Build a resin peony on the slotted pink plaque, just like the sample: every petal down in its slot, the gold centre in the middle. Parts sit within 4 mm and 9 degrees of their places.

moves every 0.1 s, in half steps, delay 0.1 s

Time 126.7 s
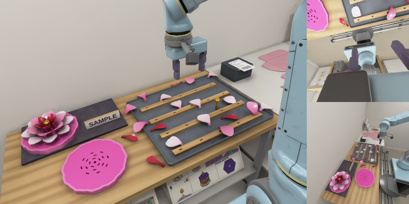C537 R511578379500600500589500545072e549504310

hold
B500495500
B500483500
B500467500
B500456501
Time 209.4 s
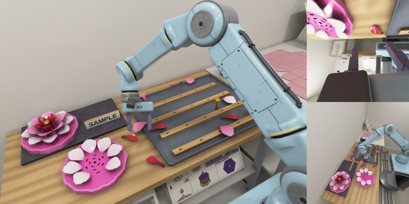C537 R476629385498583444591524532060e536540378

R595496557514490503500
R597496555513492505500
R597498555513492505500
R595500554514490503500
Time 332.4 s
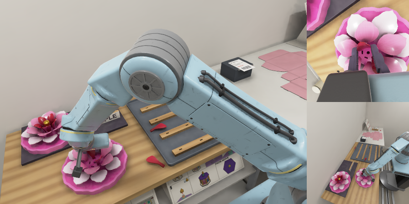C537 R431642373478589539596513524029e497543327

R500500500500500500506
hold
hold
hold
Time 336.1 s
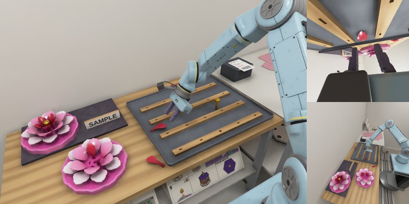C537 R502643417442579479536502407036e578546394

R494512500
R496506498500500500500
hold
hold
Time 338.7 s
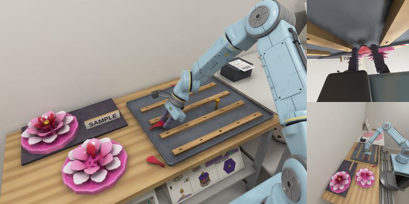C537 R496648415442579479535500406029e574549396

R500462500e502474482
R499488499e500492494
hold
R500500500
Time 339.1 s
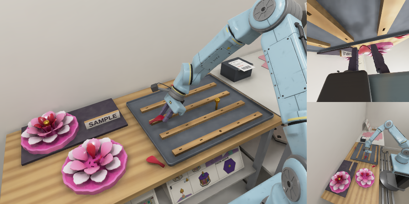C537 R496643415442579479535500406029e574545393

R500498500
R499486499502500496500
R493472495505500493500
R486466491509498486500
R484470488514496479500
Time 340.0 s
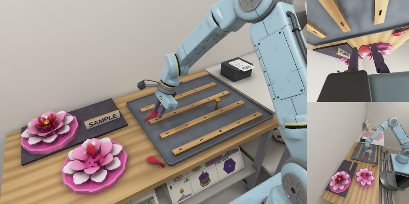C537 R490633410460591488539505408029e556531378

R437476457518494470500e418484437
R433480453517494471500e419494441
R430484450517494471500
R425488447517492471500
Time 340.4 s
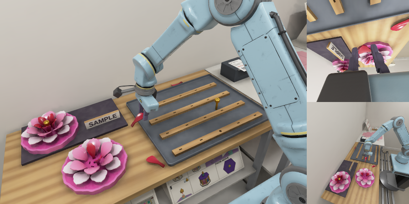C537 R477627401482598499545508411029e538527364

R423494445516492470500
R423498445517494468500
R426502448517494468500
R431506452516492467500
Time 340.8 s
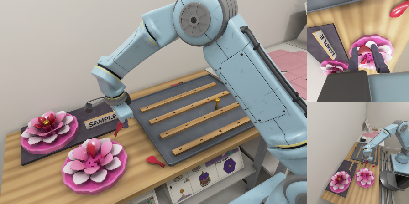C537 R460625390505599511551507414029e519531351

R441514459514492468500
R451518464514494468500
R463522471514494471500
R474524480511494474500
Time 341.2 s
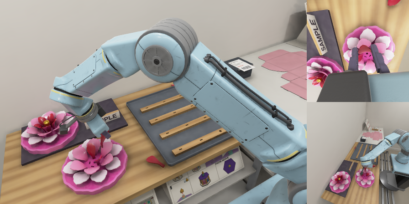C537 R447628380528593523557503418029e501544341

R481526488508496479500
R486532491505498487500
R492528494503498494500
R497518497
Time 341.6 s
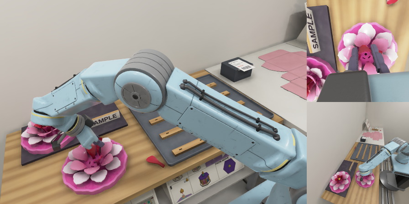C537 R442633377541586529559499419029e491555337

R499508499500500500500
R500504500
hold
hold
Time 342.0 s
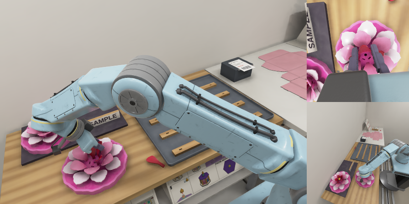C537 R442636377541586530560499420029e490557336

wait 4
R500504500
R499508501
R499510501
R500510500501502501500e500504508
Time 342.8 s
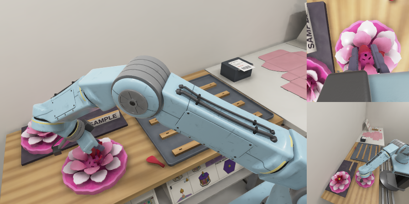C537 R442637377541586530560499420029e490558336

R500510500
R500512500
R500514500
R500512500
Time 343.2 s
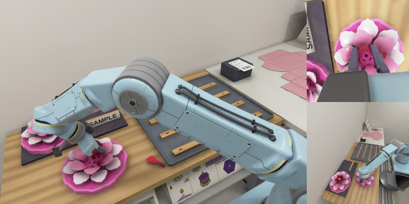C537 R442639377541586530559500419029e490559337

R500506500
R500502500
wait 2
R500502500500500500514
R500502500500500500506
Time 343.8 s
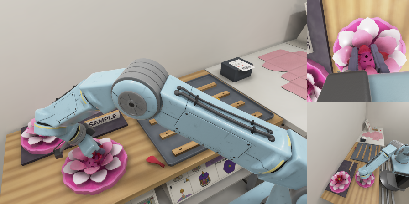C537 R442641377541586530559500419029e489560338

hold
hold
R499498499
R496494501
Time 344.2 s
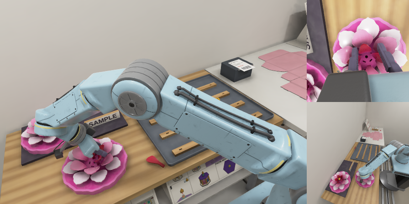C537 R442641377541586530559500419043e489560338

R494484500
R494472497
R495464494496496498500
R496462493490488495500
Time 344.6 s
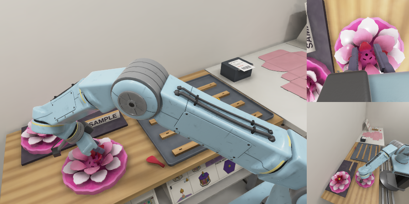C537 R441638377541586530559500419035e489559337

R500468494485482492500
R507480496482478489500
R509490498479476489500
R510494496476476489500
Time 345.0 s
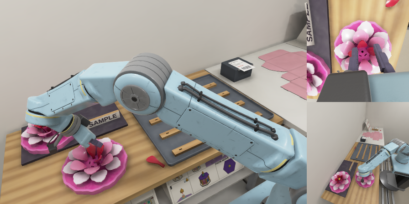C537 R441631375542587526568489428035e491556338

R511496498475474490500
R513498496476474492500
R516500496476472492500
R517502495476472492500
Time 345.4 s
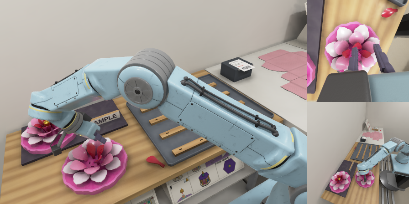C537 R443630375544588519579472446035e493555341

R520502498476474492500
R520502498476474492500
R521504497475474493504
R523506498475474493500
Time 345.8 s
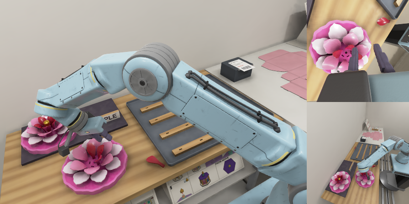C537 R447630374546588512586459470035e495554344

R523508498475474493500
R524508497475472496500
R526508498475474496497
R526508498475474496500
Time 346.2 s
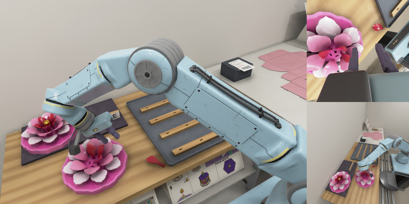C537 R452632373548588505588452497039e498552348

R524512497475474496500
R527510497475474499500
R527510497475474499500
R526510498475474499500e516500529
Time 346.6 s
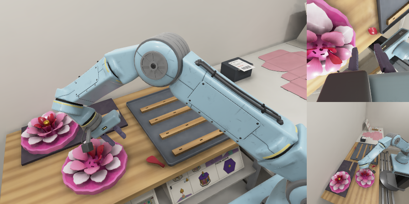C537 R458634373550587498585452523036e501551353

R524510497475474499500
R526512498473474500500
R524512497473474500500
R524512497473474500500
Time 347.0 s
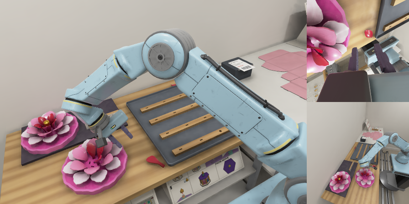C537 R464637372551585490576460552036e505551360

R524510497473474500500
R523510495474474502500
R521512497473476503500
R520512495473476503500
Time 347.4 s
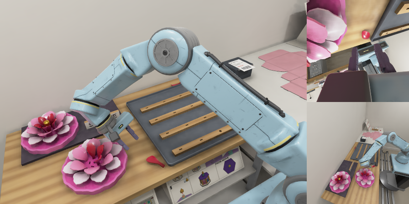C537 R469639371553583483564474572036e508551364

R519512497473476503500
R517510495474476504500
R516510496474478504500
R514512495477480505500
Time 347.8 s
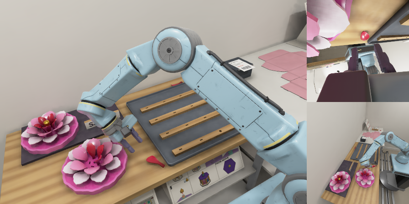C537 R473641370554581477552489585036e510553368

R517516495481484503500
R519518494487488504500
R516518494493494501500
R512512495497498500500
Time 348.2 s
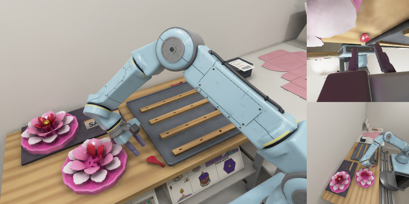C537 R477645369555579472540504591036e512555371

R507508496
hold
hold
hold
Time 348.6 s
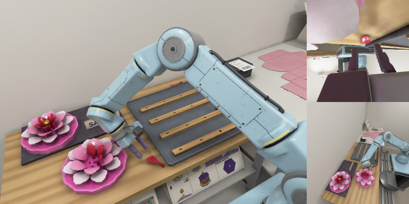C537 R478647368555578472539505592036e512555372

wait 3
R510510499
R519522497501502499500
R520526495
R517524492
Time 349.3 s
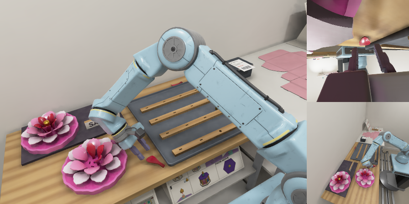C537 R481650368556578472540504591036e512556373

R515518492
R510512496
R507508499
hold
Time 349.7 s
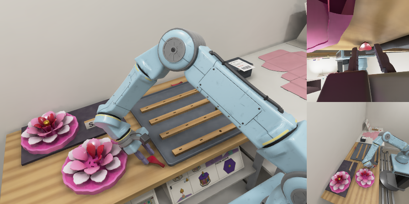C537 R483653367556578472540504591036e513556374

R500502500
R500502500500500500485
hold
hold
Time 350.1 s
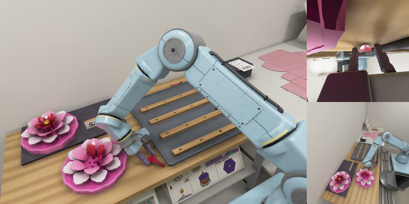C537 R484654367556578472540504591034e513556374

hold
R500498500
R500486500
R500472500
